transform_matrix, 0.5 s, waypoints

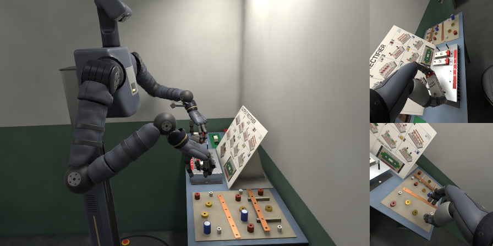R 385 -279 1030, 0 0 -100, 100 9 0, 33, tips 15 23 125, 24 71 125, 6 70 125, -10 40 66, -21 39 59. L 392 171 987, 0 1 -100, -59 81 0, 75, tips 16 -5 125, 23 -96 127, 6 -94 125, -10 -42 56, -22 -42 51. Base. Camera 369 -1039 1475, -3 95 -32, 100 2 -4
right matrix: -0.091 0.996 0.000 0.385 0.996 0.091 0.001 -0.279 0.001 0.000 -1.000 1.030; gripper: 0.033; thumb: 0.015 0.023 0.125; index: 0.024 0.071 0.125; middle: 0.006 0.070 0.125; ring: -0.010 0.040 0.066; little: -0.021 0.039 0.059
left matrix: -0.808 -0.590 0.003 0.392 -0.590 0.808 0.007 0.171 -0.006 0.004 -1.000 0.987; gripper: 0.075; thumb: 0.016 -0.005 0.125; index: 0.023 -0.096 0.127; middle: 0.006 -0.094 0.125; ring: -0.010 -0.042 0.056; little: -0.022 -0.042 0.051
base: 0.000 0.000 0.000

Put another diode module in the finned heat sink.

right matrix: -0.091 0.996 0.000 0.385 0.996 0.091 0.002 -0.280 0.002 0.000 -1.000 1.030; thumb: 0.015 0.022 0.124; little: -0.021 0.039 0.060
left matrix: -1.000 0.020 -0.002 0.401 0.020 1.000 -0.004 0.162 0.002 -0.004 -1.000 0.987; gripper: 0.060; thumb: 0.016 -0.030 0.123; index: 0.023 -0.090 0.129; middle: 0.006 -0.077 0.124; ring: -0.011 -0.042 0.056; little: -0.021 -0.041 0.051
base: 0.000 0.000 -0.001
